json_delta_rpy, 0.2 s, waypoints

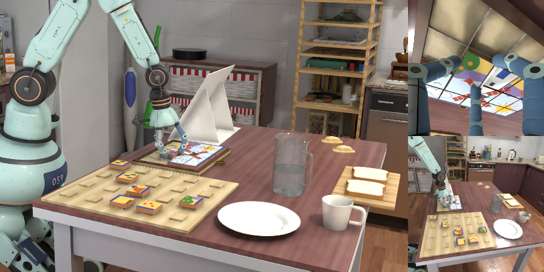R 381 108 35, 17 5 -98, 16 98 8, 52, tips 0 -32 146, 30 17 146, -30 17 146. Base. Camera 852 -1445 527, -22 94 -26, 97 23 4

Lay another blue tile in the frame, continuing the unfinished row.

{"arm": {"position": {"x": 0.0, "y": 0.0, "z": -1.0}, "rotation": {"roll": 0.0, "pitch": 0.0, "yaw": -1.0}, "thumb": {"thumb_x": 0.0, "thumb_y": -1.0, "thumb_z": 0.0}, "index": {"index_x": 1.0, "index_y": 1.0, "index_z": 0.0}, "middle": {"middle_x": -1.0, "middle_y": 0.0, "middle_z": 0.0}}}
